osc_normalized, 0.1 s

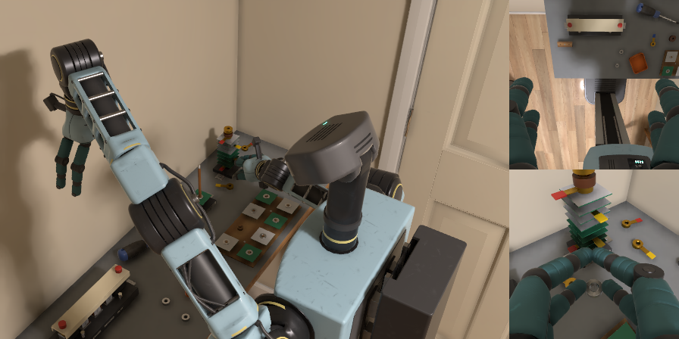R 524 -476 98, 71 -49 -50, -57 -82 0, 0, tips 19 -8 131, 19 5 131, -19 16 131, -19 -16 131. L 505 119 514, 0 0 -100, 0 -100 0, 112, tips 19 66 131, 19 -66 131, -19 -66 131, -19 66 131. Base. Camera -214 786 1302, 38 -67 -64, -86 -51 3

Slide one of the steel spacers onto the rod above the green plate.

[0.048, 0.125, 0.095, -0.001, 0.002, 0.104, 1.00, 0.000, 0.000, 0.000, 0.000, 0.000, 0.000, 0.000, 0.000, 0.000, 0.000, 0.000, 0.000, 0.000, 0.000, 0.000, 0.000, 0.000, 0.000, -1.00, 0.000, 0.000, 0.000, 0.000, 0.000, 0.000, 0.000, 0.000, 0.000, 0.000, 0.000, 0.000, 0.000, 0.000, 0.000]
